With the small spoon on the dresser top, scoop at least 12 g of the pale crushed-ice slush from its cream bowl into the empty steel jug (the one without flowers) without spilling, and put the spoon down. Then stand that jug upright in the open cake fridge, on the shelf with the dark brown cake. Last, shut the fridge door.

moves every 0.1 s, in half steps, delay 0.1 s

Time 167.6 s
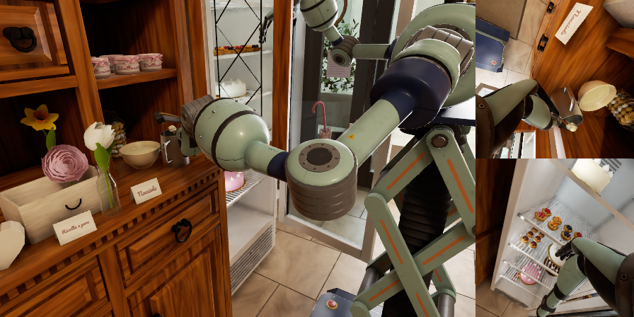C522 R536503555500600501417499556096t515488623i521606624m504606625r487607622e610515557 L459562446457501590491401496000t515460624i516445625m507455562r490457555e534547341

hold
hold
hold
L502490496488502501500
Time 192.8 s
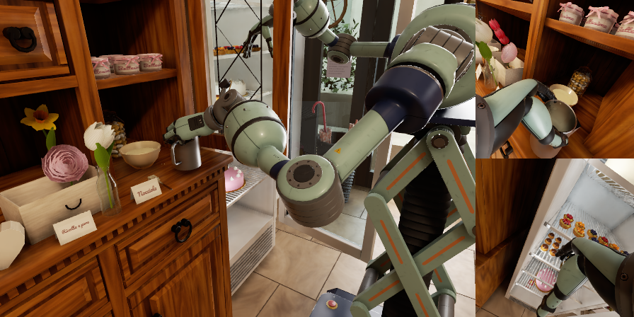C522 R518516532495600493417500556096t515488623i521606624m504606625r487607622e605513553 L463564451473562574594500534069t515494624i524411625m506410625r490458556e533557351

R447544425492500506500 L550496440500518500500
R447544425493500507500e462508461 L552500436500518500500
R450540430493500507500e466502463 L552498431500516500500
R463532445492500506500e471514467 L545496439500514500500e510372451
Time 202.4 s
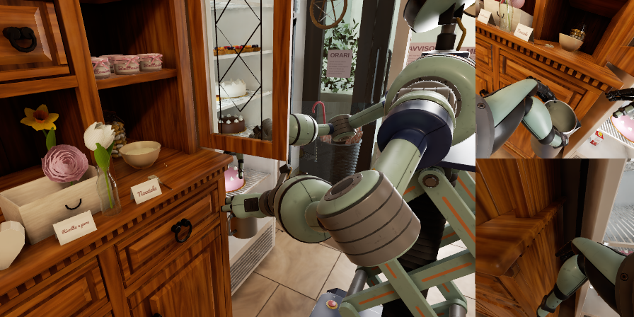C522 R488617494464578449418500558096t515488623i521606624m504606625r487607622e604586532 L503615436495561579600500507069t515494624i524411626m506410625r490457555e543552324

R537580459476502517500 L522550524
R557572452472502520500 L514550527500502500500
R570564443471502521500 L507550530
R576562441471502521500 L502552533t503472497i499514500m500514498
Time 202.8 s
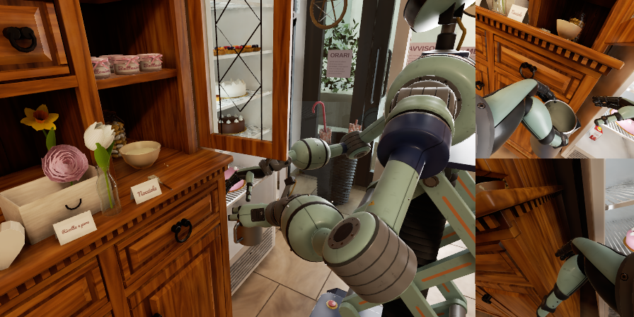C522 R496634484454562437419499559096t515488623i521606624m504606625r487607622e617602525 L506626442496561579600500506069t515494624i524411626m506410626r490457555e547570327

R576562441471502521500 L502550533
R573560440471502521500 L501544529
R567554445474502519500 L500536524
R550540460480502514500 L502526516
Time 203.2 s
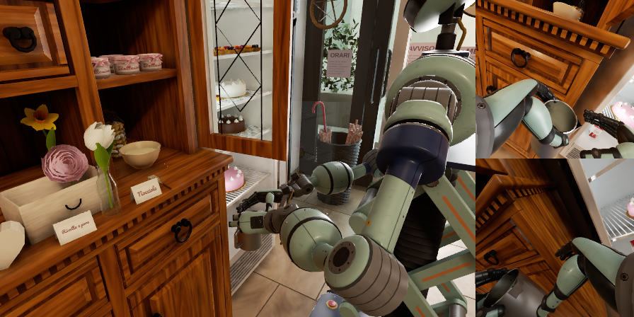C522 R511647472445539426420500560096t515488623i521606624m504606625r487607622e636617512 L506637450496561579600500506069t516494624i524411626m506410625r490457555e550584334

R532526472487500509500 L501514509
R514510485 L501506502
R507502495498500501500
hold
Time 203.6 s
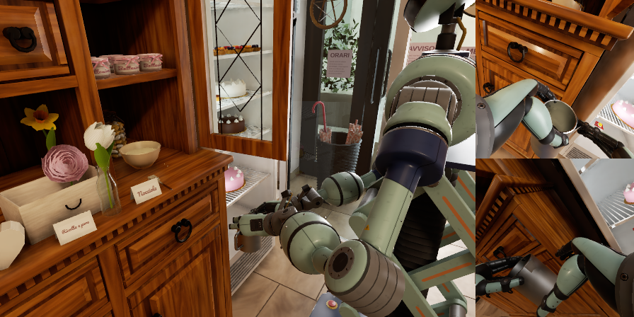C522 R517651467443530424420500560096t515488623i521606624m504606625r487607622e643621505 L506640452495561579600500506069t516494624i524411626m506410625r490457555e552589337

hold
hold
hold
R500500497
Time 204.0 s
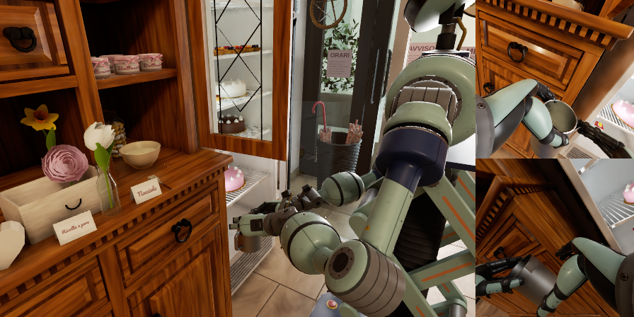C522 R517651467442530424420500560096t515488623i521606624m504606625r487607622e644621505 L506640452495561579600500506069t516494624i524411626m506410625r490457555e552589337

R499500498
hold
hold
hold
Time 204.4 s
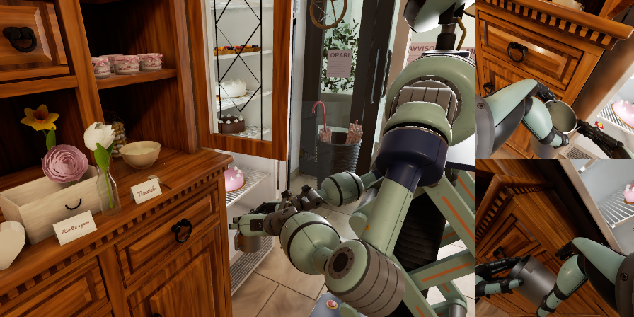C522 R516652467442530424420500560096t515488623i521606624m504606625r487607622e643621505 L506640452495561579600500506069t516494624i524411626m506410625r490457555e552589337

hold
hold
hold
hold
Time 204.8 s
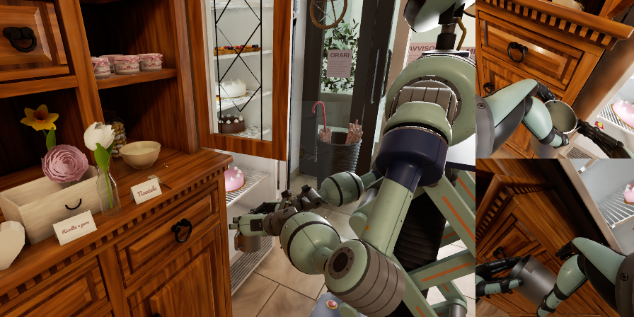C522 R516652467442530424420500560096t515488623i521606624m504606625r487607622e643621505 L506640452495561579600500506069t516494624i524411626m506410625r490457555e552589337

Lt501472497
hold
hold
hold
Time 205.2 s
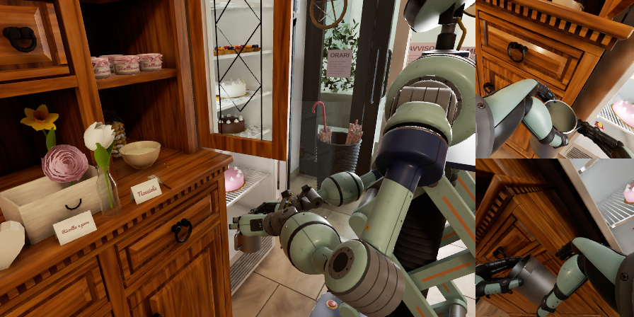C522 R516652467442530424420500560096t515488623i521606624m504606625r487607622e643621505 L506640452495561579600500506069t515494624i524411626m506410625r490457555e552589337

hold
hold
hold
hold
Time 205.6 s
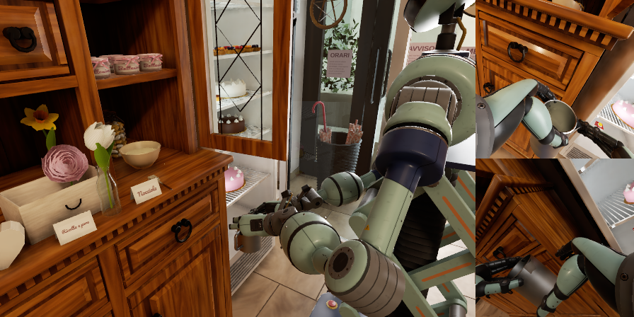C522 R516652467442530424420500560096t515488623i521606624m504606625r487607622e643621505 L506640452495561579600500506069t515494624i524411626m506410625r490457555e552589337

hold
hold
hold
hold
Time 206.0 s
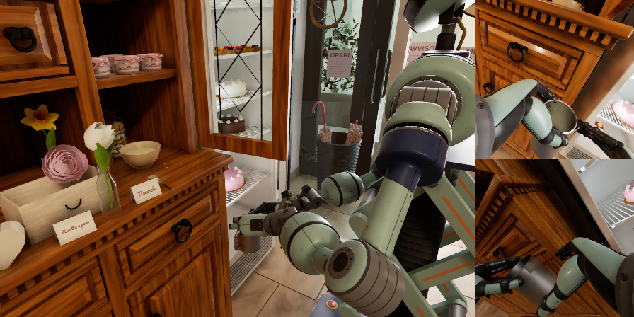C522 R516652467442530424420500560096t515488623i521606624m504606625r487607622e643621505 L506640452495561579600500506069t515494624i524411626m506410625r490457555e552589337

hold
hold
hold
hold
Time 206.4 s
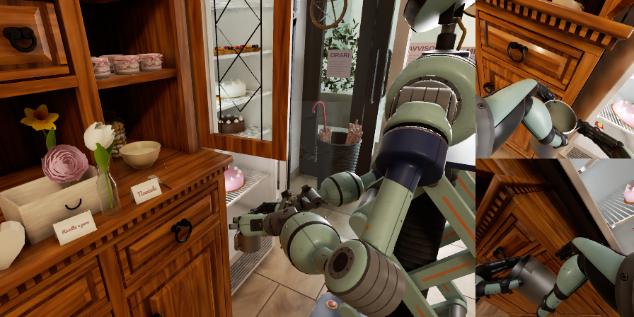C522 R516652467442530424420500560096t515488623i521606624m504606625r487607622e643621505 L506640452495561579600500506069t515494624i524411626m506410625r490457555e552589337

hold
hold
hold
hold
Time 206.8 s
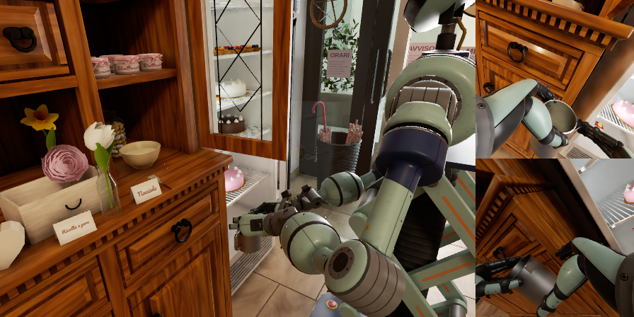C522 R516652467442530424420500560096t515488623i521606624m504606625r487607622e643621505 L506640452495561579600500506069t515494624i524411626m506410625r490457555e552589337

hold
hold
hold
hold
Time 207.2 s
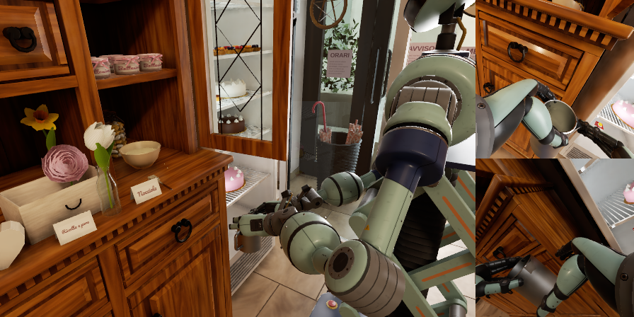C522 R516652467442530424420500560096t515488623i521606624m504606625r487607622e643621505 L506640452495561579600500506069t515494624i524411626m506410625r490457555e552589337

hold
hold
hold
hold
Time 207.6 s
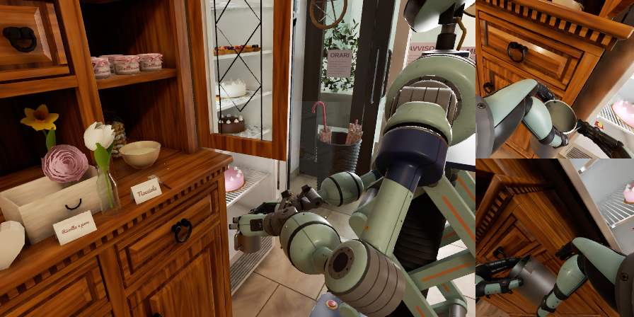C522 R516652467442530424420500560096t515488623i521606624m504606625r487607622e643621505 L506640452495561579600500506069t515494624i524411626m506410625r490457555e552589337

hold
hold
hold
hold
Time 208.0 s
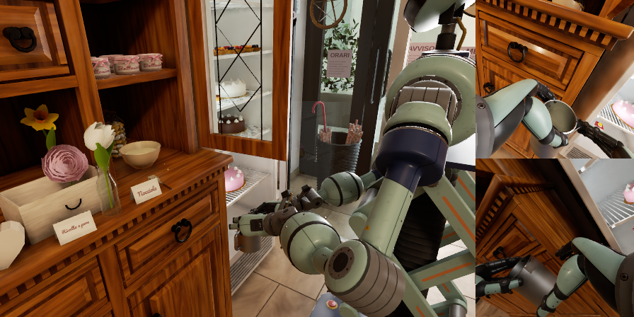C522 R516652467442530424420500560096t515488623i521606624m504606625r487607622e643621505 L506640452495561579600500506069t515494624i524411626m506410625r490457555e552589337

hold
hold
hold
hold
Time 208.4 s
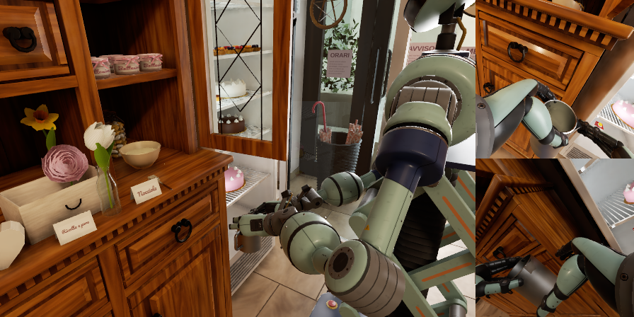C522 R516652467442530424420500560096t515488623i521606624m504606625r487607622e643621505 L506640452495561579600500506069t515494624i524411626m506410625r490457555e552589337

hold
hold
L508498504
L514498512
